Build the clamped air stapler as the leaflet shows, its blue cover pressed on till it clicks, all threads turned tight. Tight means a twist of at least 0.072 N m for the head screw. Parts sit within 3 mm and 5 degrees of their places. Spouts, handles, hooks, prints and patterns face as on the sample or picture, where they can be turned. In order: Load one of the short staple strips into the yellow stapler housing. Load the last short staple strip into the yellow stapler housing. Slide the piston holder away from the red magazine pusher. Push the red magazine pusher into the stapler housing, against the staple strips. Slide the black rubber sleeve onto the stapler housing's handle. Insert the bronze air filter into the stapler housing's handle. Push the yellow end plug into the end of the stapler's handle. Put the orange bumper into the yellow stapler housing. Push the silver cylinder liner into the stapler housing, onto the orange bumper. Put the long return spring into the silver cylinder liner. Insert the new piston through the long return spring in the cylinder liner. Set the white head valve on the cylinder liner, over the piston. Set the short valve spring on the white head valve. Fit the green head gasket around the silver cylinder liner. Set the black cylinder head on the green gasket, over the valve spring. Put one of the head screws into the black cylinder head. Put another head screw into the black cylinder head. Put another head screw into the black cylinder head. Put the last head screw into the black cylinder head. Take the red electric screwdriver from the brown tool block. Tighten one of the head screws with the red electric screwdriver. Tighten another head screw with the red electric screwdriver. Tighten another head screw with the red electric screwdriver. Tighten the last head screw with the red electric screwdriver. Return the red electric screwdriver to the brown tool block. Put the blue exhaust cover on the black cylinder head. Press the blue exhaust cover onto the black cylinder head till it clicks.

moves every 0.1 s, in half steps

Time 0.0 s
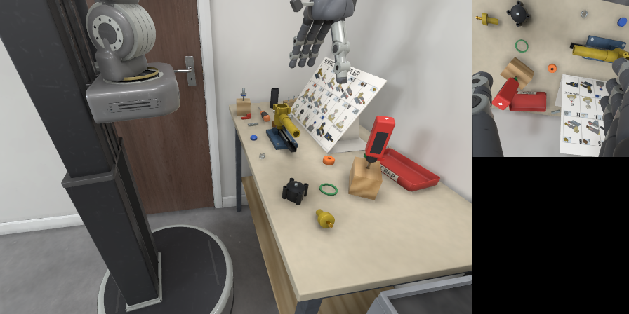C533 R556536416500600500472500596152t500408676i530590678m500590678r470590678e467422410

hold
Ri500503499r500503499
Ri500513494r500513494
Ri500520490r500520490
Ri500528483r500528483
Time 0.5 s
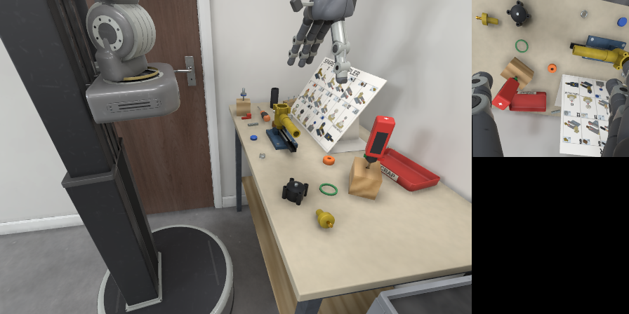C533 R556536416500600500472500596152t500408676i530606671m500590678r470606671e467422410

Ri500522485r500522485
Ri500512491r500512491
Ri500506495r500506495
Ri500503497r500503497
Rt500501500m500499500
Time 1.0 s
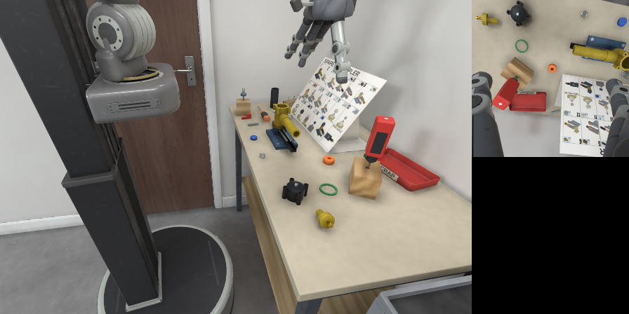C533 R556536416500600500472500596152t500407676i530623659m500590678r470623659e467422410

R491504506t500509500m500491500
R479508517t500512500m500488500
R465514531t500511499m500489499
R450520542t500509499m500490499
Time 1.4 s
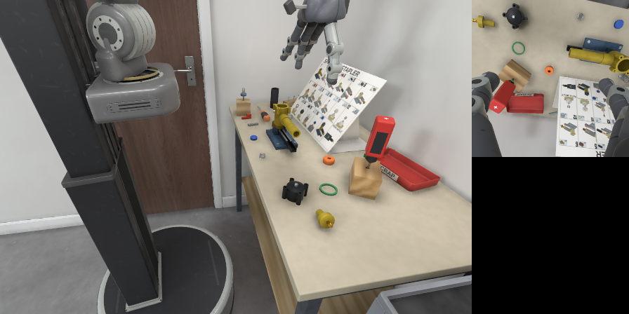C533 R551537420500600500472500596137t500418676i530621660m500578678r470621660e465421411

R438526550t500508500m500489500
R430530556t500507500m500488500
R427530561t500507500m500488500
R427532559t500507500m500488500
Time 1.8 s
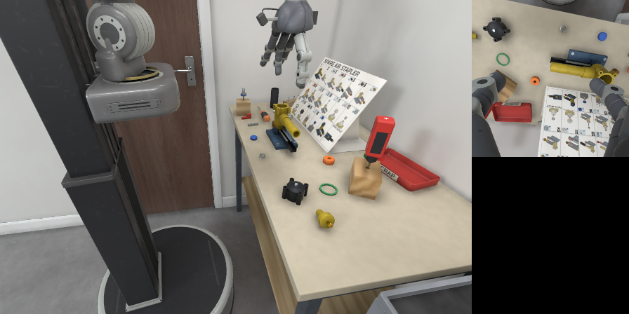C533 R536544432500600500472500596114t500427676i530621660m500564678r470621660e457419414

R429532559t500507500m500488500
R429530559t500508500m500488500
R433528555t500509500m500488498
R442524549t500509499m500488492
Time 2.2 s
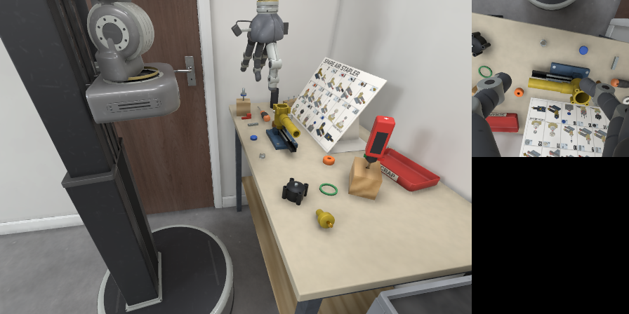C533 R521551445500600499472501596092t500435676i530621660m500550678r470621660e451418417

R455518537t500510499m500488487
R469514525t500510500m500488485
R484508513t500510500m500489489
R493502505t500510497m500489495
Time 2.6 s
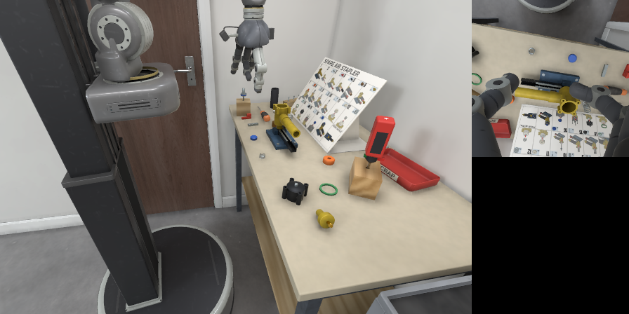C533 R514554451500600500472500596064t500446676i530621660m500533662r470621660e449417418

Rt500512491m500490499
Rt500512486m500489500
Rt500512485m500495500
Rt500511490m500495500
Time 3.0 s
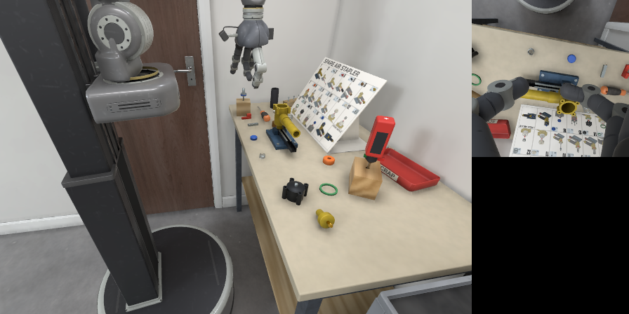C533 R513554451500600500472500596037t500462663i530621660m500522660r470621660e449417418

Rt500508495
Rt500506499
Rt500505500
Rt500506501
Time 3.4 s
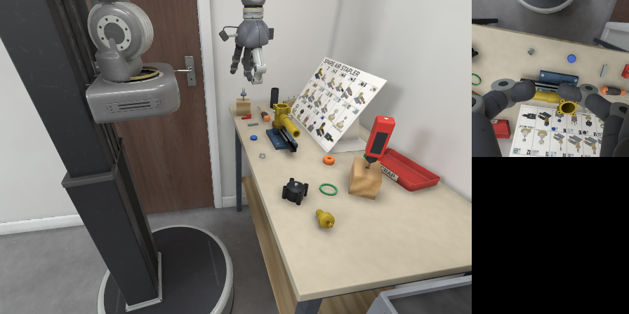C533 R513554451500600500472500596026t500470658i530621660m500519660r470621660e449417418

Rt500506500
Rt500506500
Rt500505500
Rt500503498i500503497m500494497r500503497 B507500500
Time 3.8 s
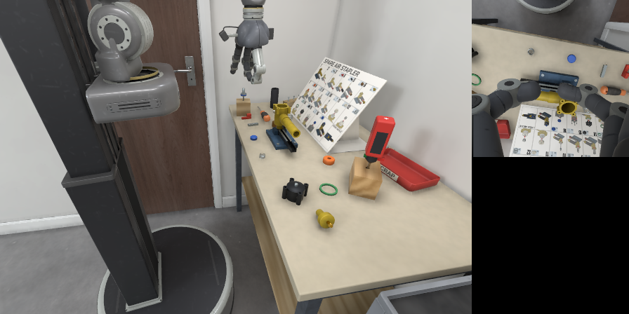C533 R513554451500600500472500596020t500476658i530621660m500519660r470621660e449417418

Rt500501500i500504497m500500499r500504497 B520500500
Rt500501500i500505496m500501500r500505496 B536500500
Ri500504496r500504496 B547500500
Rt500501500i500501499r500501499 B553500500
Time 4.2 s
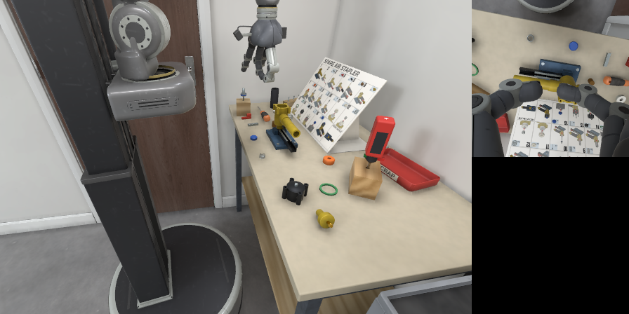C533 R527554455500600500472500596017t500478658i530624657m500519660r470624657e462417422

Ri500501499r500501499 B553500500
Ri500503497r500503497 B546500500
R500500500i500503497r500503497 B534500500
B519500500
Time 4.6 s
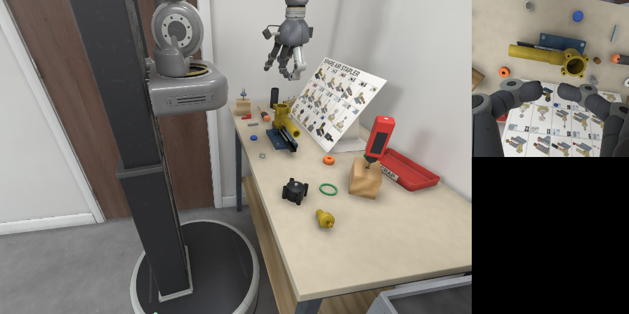C533 R545554460500600500472500596017t500478658i530623659m500519660r470623659e482417427

hold
hold
hold
hold
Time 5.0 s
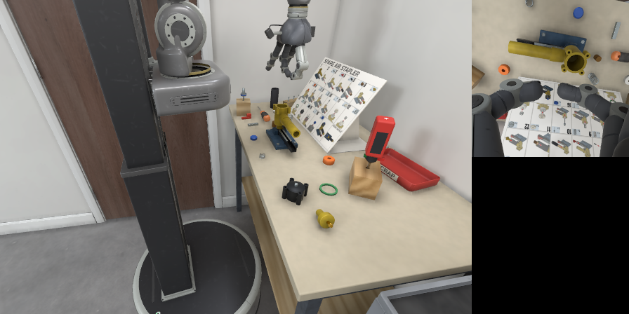C533 R547554461500600500472500596017t500478658i530622659m500519660r470622659e483417428

hold
hold
hold
R490510513500494500500t500492500m500509500
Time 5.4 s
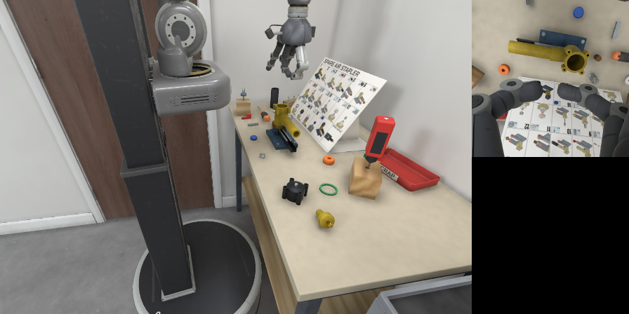C533 R547554461500600500472500596017t500478658i530622659m500519660r470622659e483417428

R480520530501486502500t500491500m500510500
R468530545501480502500m500508500
R460540557501474504500
R454548568503470503500
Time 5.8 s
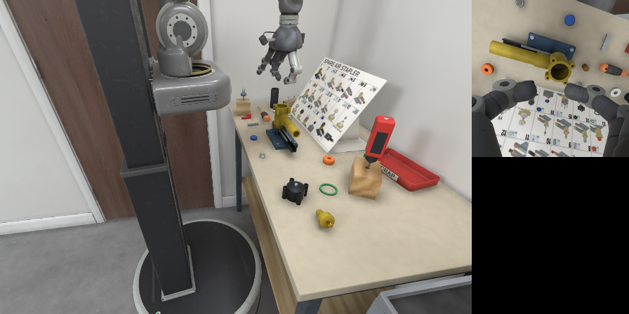C533 R541560470498600500458499591035t500470658i530622659m500528660r470622659e488419430

R452552573503466503500
R449554572503466503500
R451558571504466505500
R454562568506466504500
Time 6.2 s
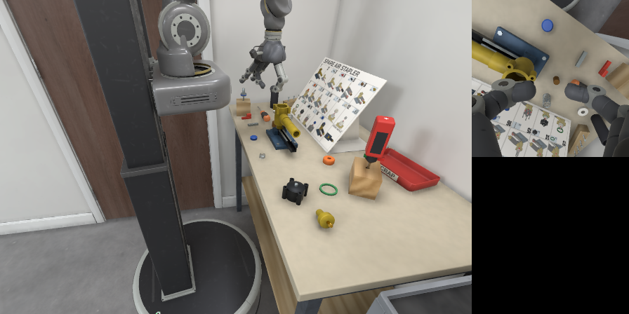C533 R530572486495600501437496577036t500470658i530622659m500528660r470622659e500423438

R458566566506466504500
R462574560508466503500
R467580552509466505500
R475578540509468505500
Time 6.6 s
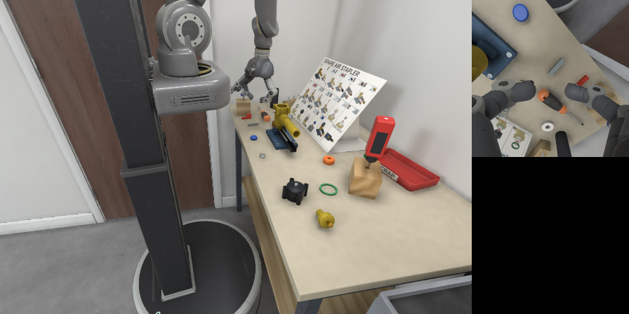C533 R521589499491600503419491558036t500470658i530622659m500528660r470622659e515433451

R482568531508474503500
R487550522507482501500
R490534513505488502500
R498516505
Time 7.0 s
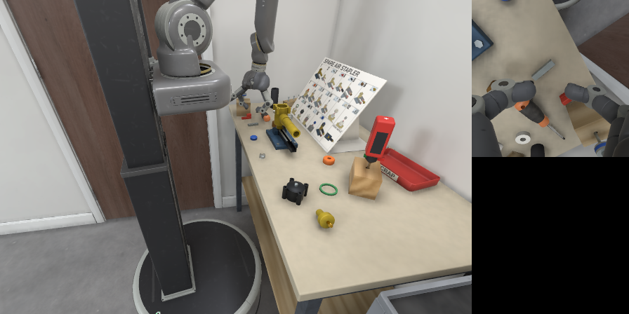C533 R517601505488599506411486544036t500470658i530622659m500528660r470622659e523442460

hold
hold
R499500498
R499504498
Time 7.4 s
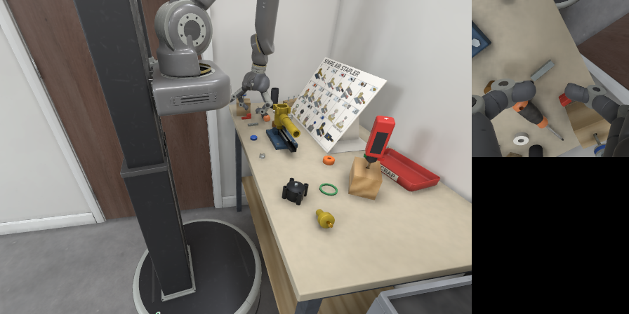C533 R517601505488599506411486543036t500470658i530622659m500528660r470622659e524443460

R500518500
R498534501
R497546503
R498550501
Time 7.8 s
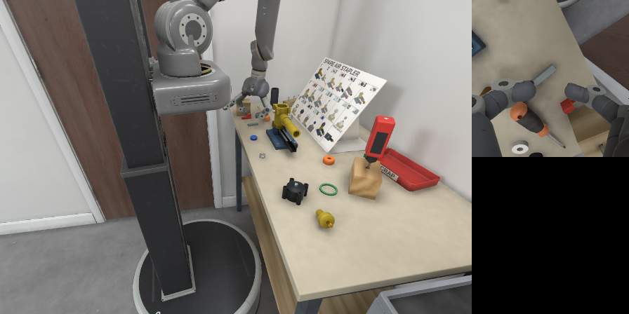C533 R517608505487599506411486544036t500470658i530622659m500528660r470622659e526448465

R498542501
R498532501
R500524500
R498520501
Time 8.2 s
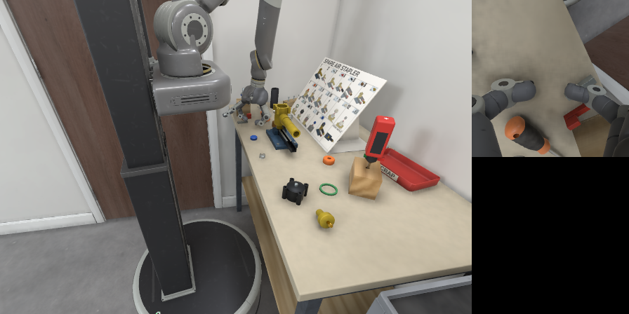C533 R517616505487599506411486544036t500470658i530622659m500528660r470622659e527453471

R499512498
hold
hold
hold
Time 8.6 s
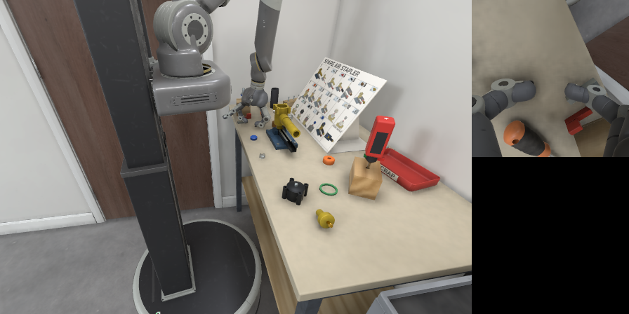C533 R517618505488599506411486544036t500470658i530622659m500528660r470622659e528455472

R500482500
R502460499
R504438499
R506424498
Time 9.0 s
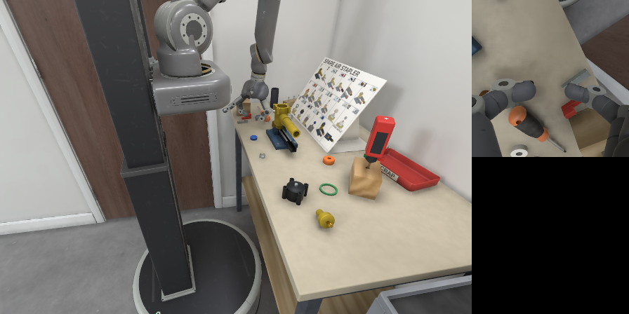C533 R517607505488599506411486544036t500470658i530622659m500528660r470622659e526448466

R506420498
R505426496
R503444497
R502464499
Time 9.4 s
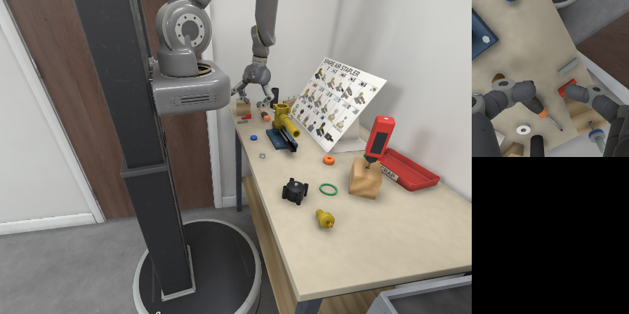C533 R518593504488599506411486544036t500470658i530622659m500528660r470622659e521438454

R502482499
hold
R500500500
hold
Rt500506500i500502498m500496500r500502498
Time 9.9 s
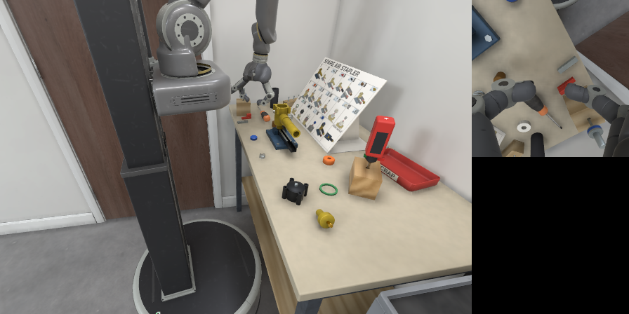C533 R518592504488599506411486544036t500470658i530622659m500528660r470622659e520437452

R499500498500506500500t500507500m500495500
R499500496498514501500m500495500
R498500494496524501500i500503497m500495500r500503497
R499502492496530501500t500502500m500495500
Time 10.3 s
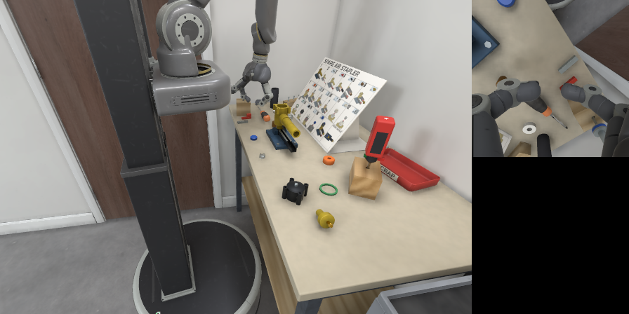C533 R518592504488599506415486550025t500476658i530621660m500524660r470621660e519437452

R498502490496534500500t500502500
R498500490496536500500t500498500m500499500
R497500493496538501500t500505497i500502498m500490495r500502498
R496502491496538501500t500502500i500504496m500499500r500504496
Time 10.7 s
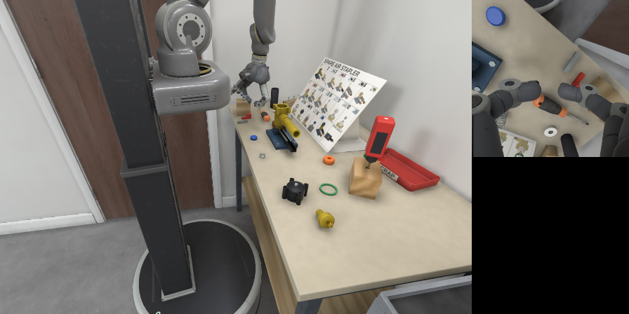C533 R518592502489599506434488574018t500477658i530621661m500518659r470621661e516435454

R496502491494538502500t500506497i500502498m500491496r500502498
R497502493494536500500t500500501i500503497m500504502r500503497
R499502496496536500500m500504502
R499502496496538501500i500503497r500503497
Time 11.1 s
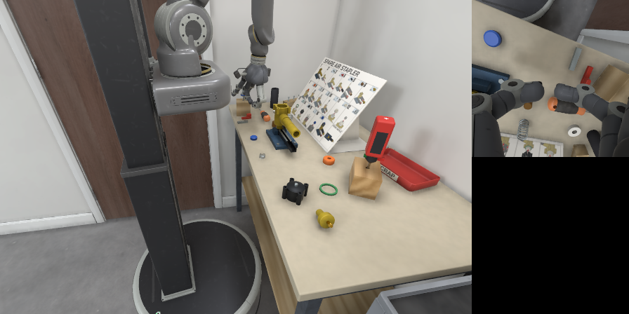C533 R517593500490599506458491590014t500480657i530619662m500517659r470619662e513434456

R496502495496538501500i500503497r500503497
R495502498496536500500i500506494r500503497e477496518
R495502498496536500500r500503497
R496502500496538501500
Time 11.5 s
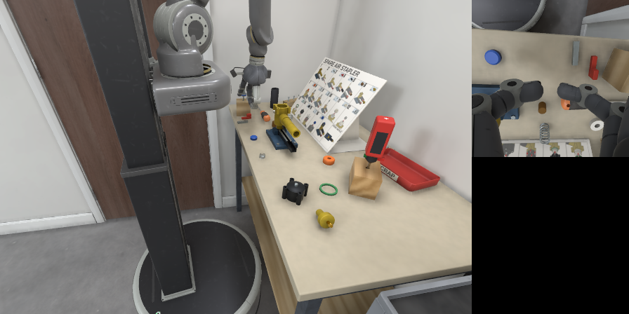C533 R516593500491599505482493598017t500479658i530618663m500519660r470617664e509434459

R496502500496538501500r500505496
R494502502496536501500
R494502502496536500500
R494502502496536500500r500505496
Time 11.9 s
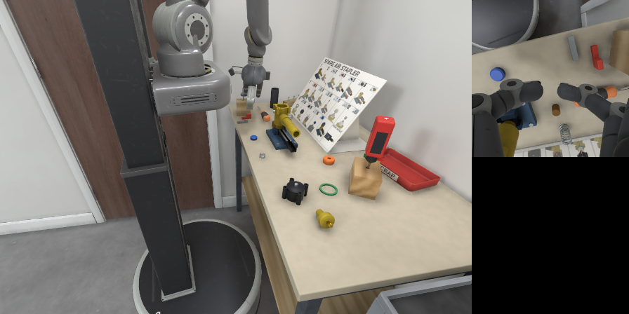C533 R515594500492600505515497599017t500479658i530619662m500519660r470620661e506433462

R494502502496538500500r500505496
R494502502496538500500
R495502504496536501500
R495504504496536501500r500502498
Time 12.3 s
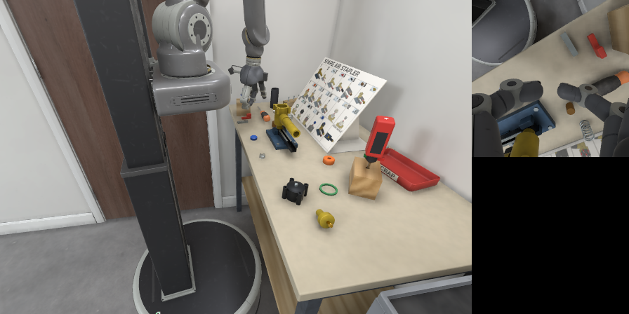C533 R514594501493600504543500590017t500479658i530619662m500519660r470623659e503433465

R495504504496538500500
R493504505496538500500
R491502506497536499500
R493504505497536499500
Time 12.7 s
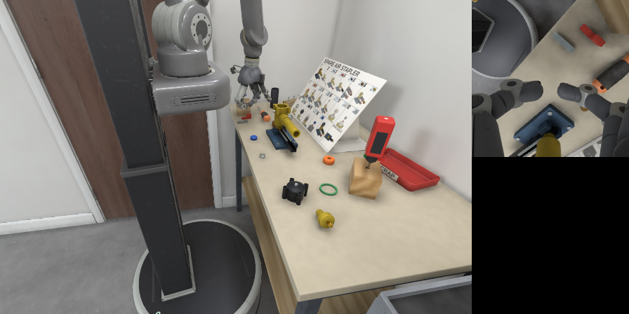C533 R513595502494600503567502574017t500479658i530619662m500519660r470623659e499434469

R495504504496536500500
R494504507496536500500
R494504507497538499500
R493504505497538499500
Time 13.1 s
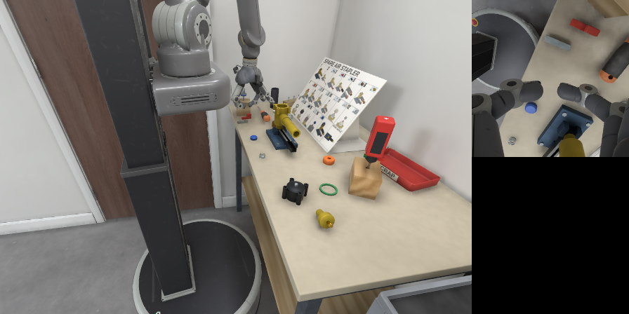C533 R512596503495600502585504552017t500479658i530619662m500519660r470623659e495435473

R493502505497536499500
R494502507497536499500
R494504507497538499500
R494504507497538499500
